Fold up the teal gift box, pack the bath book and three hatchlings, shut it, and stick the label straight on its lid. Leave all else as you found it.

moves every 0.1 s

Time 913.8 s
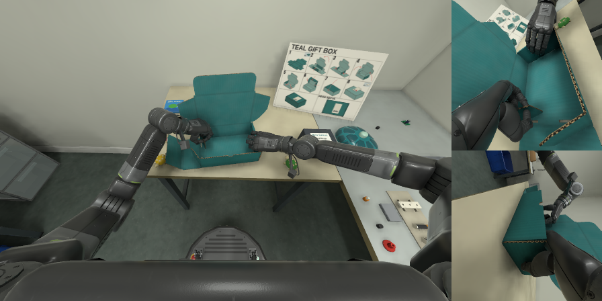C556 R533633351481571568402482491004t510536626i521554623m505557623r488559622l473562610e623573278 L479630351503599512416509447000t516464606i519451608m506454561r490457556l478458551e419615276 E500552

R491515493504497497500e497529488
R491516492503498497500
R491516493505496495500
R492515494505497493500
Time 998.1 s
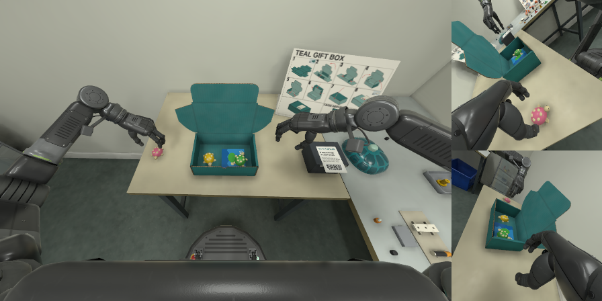C556 R555602328485599509414483549053t515512624i524581626m506581626r490540566l479540559e635561256 L426622340500600500400500507064t515493624i524413625m506413625r490460566l479461559e383584272 E500552

L499506501500519500500
L500505500500519500500
L500506500500519500500
L499509500500519500500
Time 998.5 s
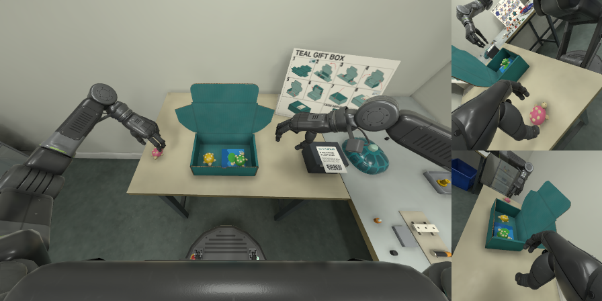C556 R555602328485599509414483549053t515512624i524581626m506581626r490540566l479540559e635561256 L426625341500600500406500534066t515494624i524412625m506413625r490460566l479461559e388584278 E500552

L499512500500517500500
L500517499500511500500
L500521499500505501500
L499521499
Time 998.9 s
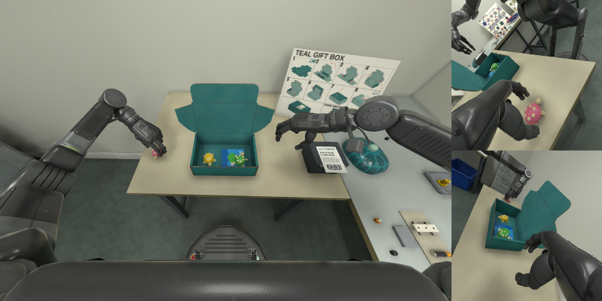C556 R555602328485599509414483549053t515512624i524581626m506581626r490540566l479540559e635561256 L425633341500600500412500547066t515494624i524412625m506413625r490460566l479461559e392586281 E500552

L499516499
L500509499
hold
hold
hold
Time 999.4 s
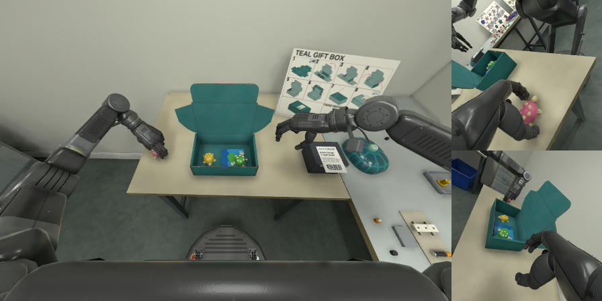C556 R555602328485599509414483549053t515512624i524581626m506581626r490540566l479540559e635561256 L425636341500600500412500547066t515494624i524412625m506413625r490460566l479461559e393587281 E500552

Lt500492500i500507500m500506500
Lt500487500i500512500m500511500
Lt500487500i500513500m500512500
Lt500489500i500512500m500512500
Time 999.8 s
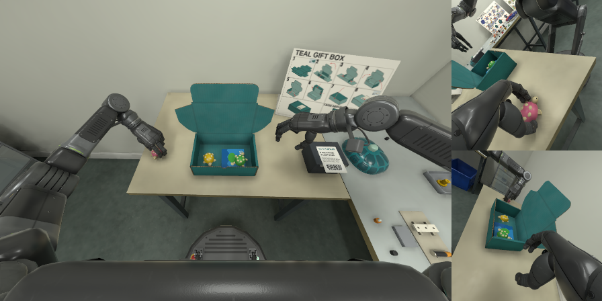C556 R555602328485599509414483549053t515512624i524581626m506581626r490540566l479540559e635561256 L425636341500600500412500547045t515484624i524425625m506422625r490460566l479461559e393587281 E500552

Lt500501500i500501500m500501500
Lt500496499i500498500m500502499r500500499l500500499
Lt500494499i500498500r500500498l500500498
Lt500492499i500502500m500505499r500500497l501500497
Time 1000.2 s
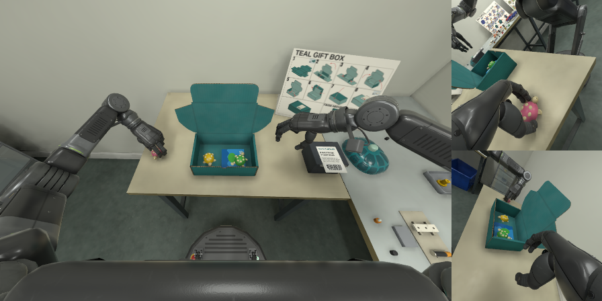C556 R555602328485599509414483549053t515512624i524581626m506581626r490540566l479540559e635561256 L425636341500600500412500547045t515483624i524426625m506421625r490460564l478461558e393587281 E500552

Lr500500497
Lm500506499l500499498
Lt500492499i500502499m500507499r500499498
L500497499t500490499i500503499r500499498l500499498
L500486499t500489499m500508499r500499498
